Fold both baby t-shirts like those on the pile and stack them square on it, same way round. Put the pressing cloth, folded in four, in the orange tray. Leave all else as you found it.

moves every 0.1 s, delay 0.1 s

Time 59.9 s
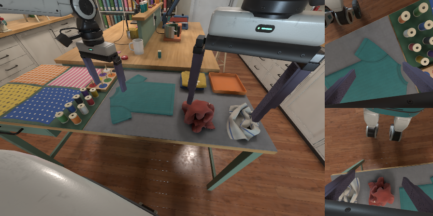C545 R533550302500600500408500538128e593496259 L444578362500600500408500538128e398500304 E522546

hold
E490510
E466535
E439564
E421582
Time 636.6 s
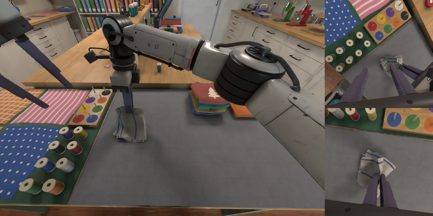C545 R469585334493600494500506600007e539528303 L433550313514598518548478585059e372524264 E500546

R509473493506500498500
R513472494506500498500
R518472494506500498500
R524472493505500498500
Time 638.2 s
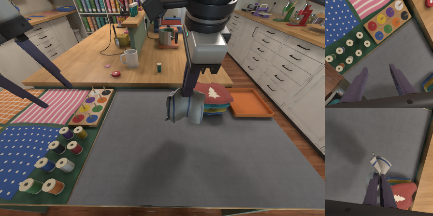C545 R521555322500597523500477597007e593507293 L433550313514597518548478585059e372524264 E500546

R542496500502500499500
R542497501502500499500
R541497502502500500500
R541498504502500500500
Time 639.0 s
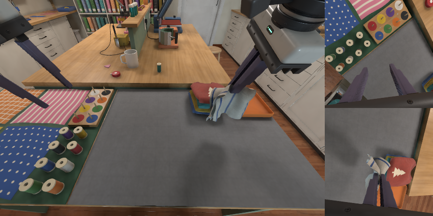C545 R550552324500595530500470595007e616514278 L433550313514597518548478585059e372524265 E500546

hold
hold
R516500503501500500500
R533499506502500500500
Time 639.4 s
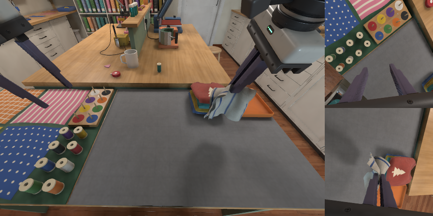C545 R553552324500595530500470595007e618514276 L433550313514597518548478585059e372523264 E500546

R539499506503500500500
R536499507503500500500
R534500509503500500500
R535500511502500499500
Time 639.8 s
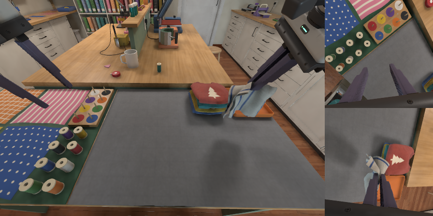C545 R569552328500594534500466594007e626520267 L433550313514597518548478585059e372524264 E500546

R537501514502500499500
R538502516503500500500
R538504519503500500500e510507482
R538504522503500499500
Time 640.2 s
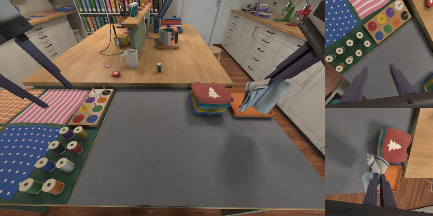C545 R585553335500593538500462593007e631524259 L433550313514597518548478585059e372524264 E500546

R535504524503500499500
R533506526503501500500
R529506528503501500500
R524506530503500500500
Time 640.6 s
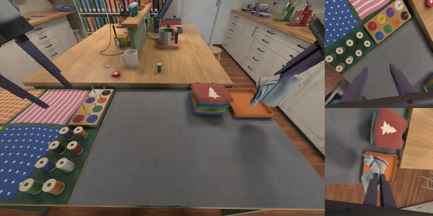C545 R600556346500591541500459591007e631527258 L433550313513598518548478585059e372524264 E500546

R517506532503500499500
R511507533504500499500
R508507533504500500500
R506507531503500500500
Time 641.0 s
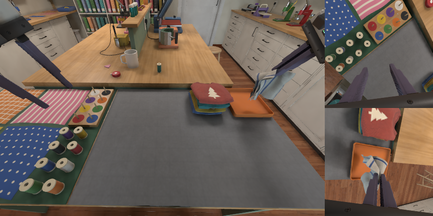C545 R606559360500589545500455589007e629527264 L433550313513597518548478585059e372524264 E500546

R503507529503500500500
R501507527503500500500
R500506525503501499500
R500506522
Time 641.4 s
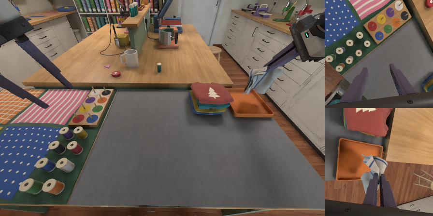C545 R607562372500588548500452588007e625527271 L433550313513598518548478585059e372524264 E500546

R499505518502500500500
R498503515
R499501508 L500500500
R499500503
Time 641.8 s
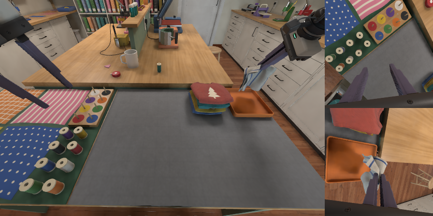C545 R606563379500587549500451587007e622528275 L433550313513598518548478585059e372524264 E500546

R500500500
hold
hold
hold
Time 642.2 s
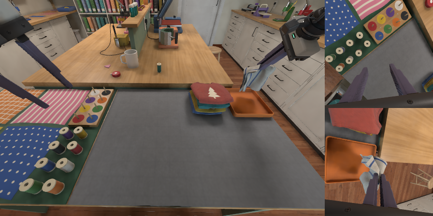C545 R606563379500587550500450587007e622528275 L433550313513598518548478585059e372524264 E500546

hold
hold
hold
hold
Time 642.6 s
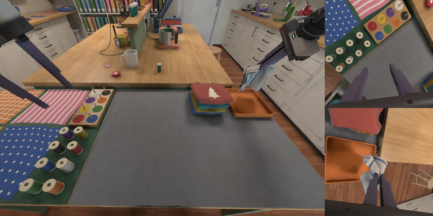C545 R606563379500587550500450587007e622528275 L433550313513598518548478585059e372524264 E500546

hold
hold
hold
hold
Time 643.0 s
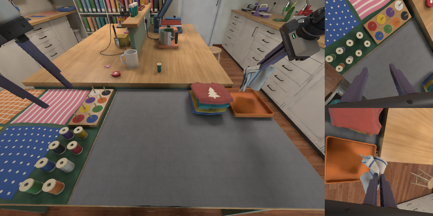C545 R606563379500587550500450587007e622528275 L433550313513598518548478585059e372524264 E500546

hold
hold
hold
hold
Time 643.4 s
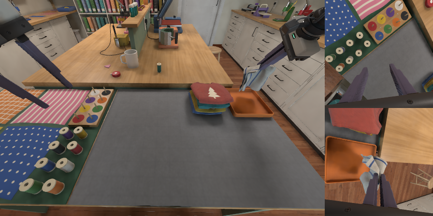C545 R606563379500587550500450587007e622528275 L433550313513598518548478585059e372524264 E500546

hold
R500500496499500500500
R500500492498500500500
R501500490497500500500
R501501488496500500500e502496496
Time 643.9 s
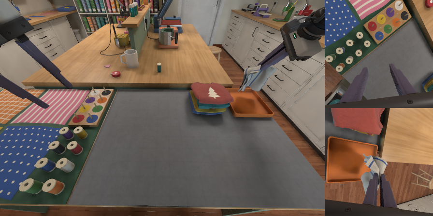C545 R606563376500588548500452588007e623528274 L433550313513598518548478585059e372524264 E500546

R500502485496500500500e504495493
R500502483495500500500e504499493
R501502480494500500500e503499496
R501503479493500500500
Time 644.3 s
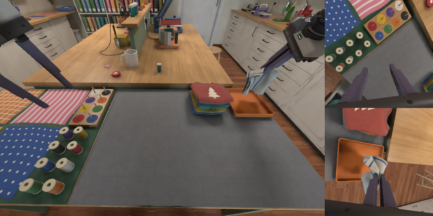C545 R607564370500591542500458591007e624526272 L433550313513598518548478585059e372524265 E500546

R501503478493500501500
R501503478493500501500
R501503478493500500500
R500503478492500500500
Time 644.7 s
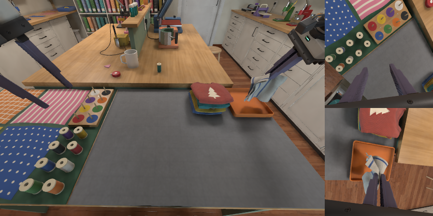C545 R607565360500595532500468595007e626526269 L433550313513598518548478585059e372524264 E500546

R499504477491500500500
R500505476491500500500
R501505475492500500500
R500505476492500500500
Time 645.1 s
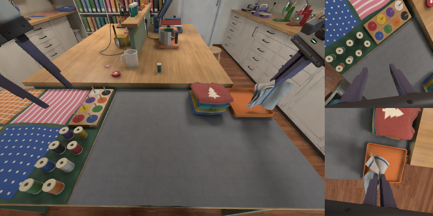C545 R607567350500598521500479598007e627527267 L433550313513598518548478585059e372524264 E500546

R500506478491500500500
R500507480491500500500
R500508484491500500500
R500509488491500500500
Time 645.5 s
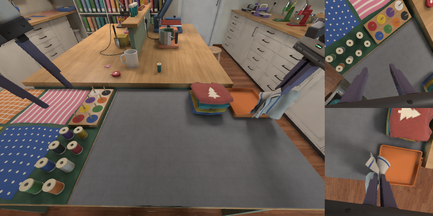C545 R607570340500600508500492600007e627527267 L433550313513598518548478585059e372524264 E500546

R499513491491500500500
R499517493492500500500
R500518496493500500500
R501518498494500500500
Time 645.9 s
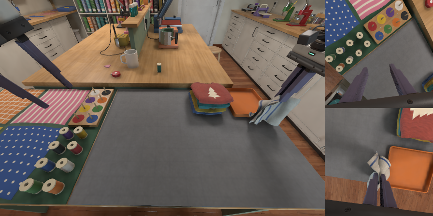C545 R607576337500600495500505600007e626528270 L433550313513598518548478585059e372524264 E500546

R500518504495500500500
R500517510497500500500
R500516515498500500500
R500516517498500500500
